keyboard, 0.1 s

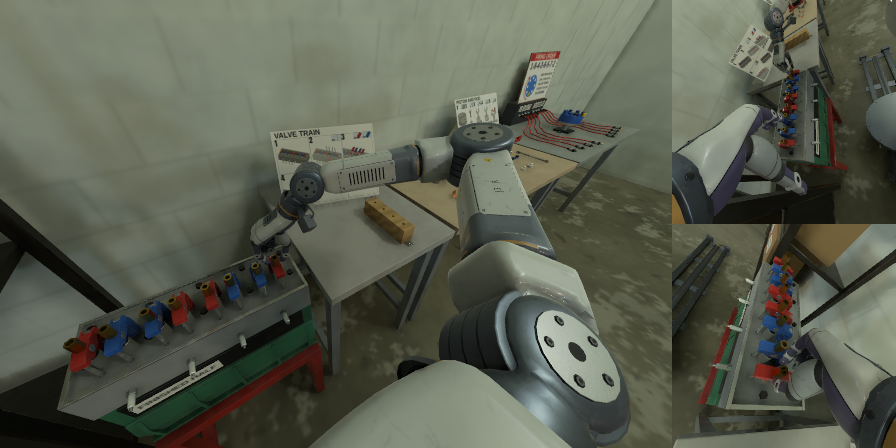R -154 427 371, 0 100 0, -97 0 -23, 12, tips 15 28 124, 16 66 125, 6 44 74, -10 40 65, -22 39 59. L -449 228 9, 0 100 1, -50 0 -87, 96, tips 15 12 123, 21 -106 124, 4 -106 125, -13 -107 122, -28 -104 102. Base. Head -40 40. Camera 548, 0 64 76, 100 0 0

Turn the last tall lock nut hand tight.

R> q9 x1
